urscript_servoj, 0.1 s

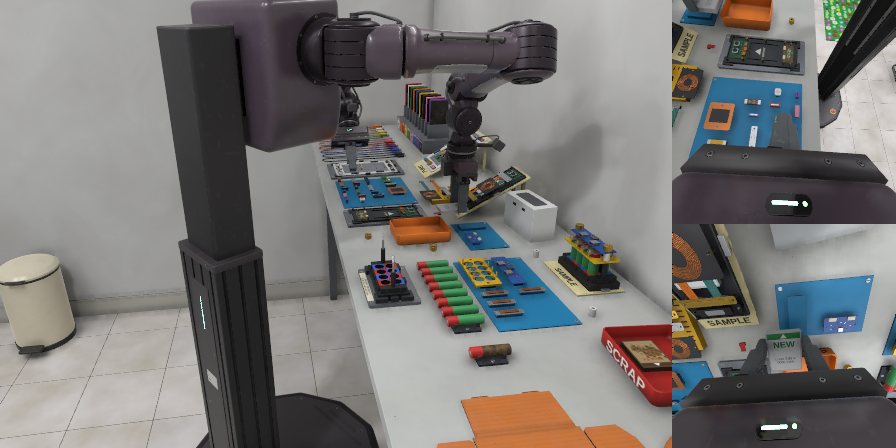R joints 89 41 -108 102 -71 -5 4, 450 -175 911, 0 0 -100, -55 -83 0, 49. L joints 101 46 -136 90 -42 50 -165, 424 188 934, -38 -57 -73, -83 56 0, 0. Torso joints 801. Base. Camera -562 -950 1391, 58 72 -39, 77 -64 -3
servoj([1.5452, 0.7208, -1.8921, 1.7873, -1.2387, -0.0900, 0.0695]) # right
rq_move(141) # right
servoj([1.7678, 0.8011, -2.3684, 1.5654, -0.7363, 0.8755, -2.8860]) # left
rq_move(255) # left
set_torso([0.801])
set_base([0.000, 0.000, 0.0000])

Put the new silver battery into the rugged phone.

servoj([1.5388, 0.6143, -1.8810, 1.8371, -1.2555, -0.1089, 0.2241]) # right
rq_move(164) # right
set_base([0.000, 0.000, -0.0001])
